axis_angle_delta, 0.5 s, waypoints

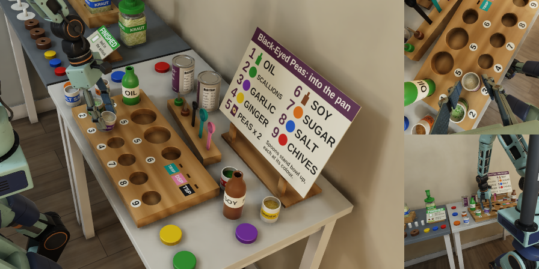R 357 110 76, 20 -20 -96, -71 -70 0, 60. Base. Camera 21 -940 951, 41 64 -65, 86 -50 5

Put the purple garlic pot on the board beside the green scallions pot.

position: 0.5 -0.4 0.5; rotation: 0.73 0.69 0.00 7.5
base: 0.0 0.0 0.0
